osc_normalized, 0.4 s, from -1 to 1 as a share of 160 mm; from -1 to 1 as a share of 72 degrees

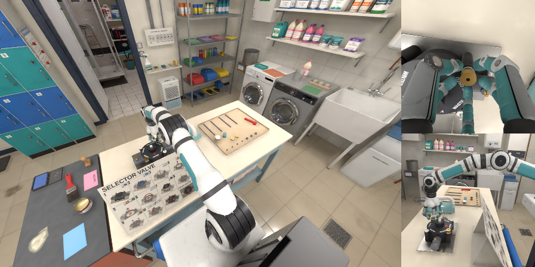R 782 18 101, 1 -1 -100, -71 -70 0, 39, tips 0 -27 146, 25 -8 146, 16 22 146, -17 23 146, -27 -9 146. Base. Head -33 44. Camera 12 142 856, 59 -39 -70, -55 -83 0

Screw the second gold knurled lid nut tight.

[-0.006, 0.002, 0.007, -0.002, 0.003, 0.628, 0.51, 0.000, -0.005, 0.006, 0.000, 0.000, 0.000, 0.000, 0.000, 0.000, 0.000, 0.000, 0.000, 0.000, 0.000, 0.000, 0.000, 0.000, 0.000, 0.000, 0.000]
